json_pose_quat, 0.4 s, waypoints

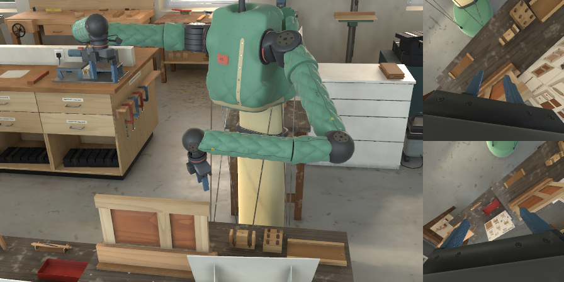R 640 -299 675, 0 0 -100, 0 100 0, 110. L 654 182 338, -22 -3 -98, 50 85 -14, 44. Base. Camera 1813 1067 1231, -73 -53 -44, -57 82 -4
{"right": {"position": [0.640, -0.299, 0.675], "rotation": [0.001, 0.000, -1.000, 0.000], "gripper": 0.110}, "left": {"position": [0.654, 0.182, 0.338], "rotation": [0.102, -0.266, -0.958, 0.044], "gripper": 0.044}, "base": [0.000, 0.000, 0.000]}

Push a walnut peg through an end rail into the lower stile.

{"right": {"position": [0.640, -0.297, 0.676], "rotation": [0.001, 0.000, -1.000, 0.001]}, "left": {"position": [0.557, 0.269, 0.262], "rotation": [0.170, -0.075, -0.980, 0.067]}}
